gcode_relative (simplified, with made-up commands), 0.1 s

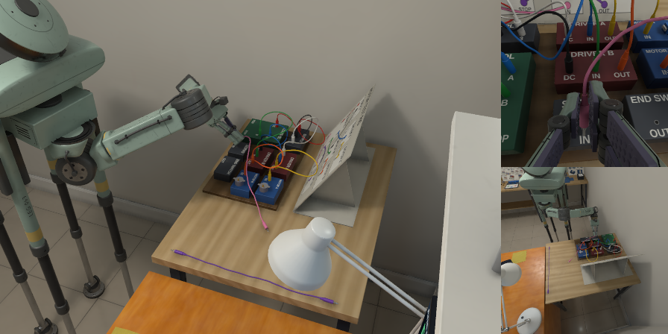R 437 502 88, 78 8 -62, 12 -99 2, 9. Base. Camera 1243 -664 1059, -43 66 -61, 84 54 0

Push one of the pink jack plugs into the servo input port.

G91 G1 X3.3 Y0.5 Z2.2 A0.0 B0.0 C0.3 S0.0
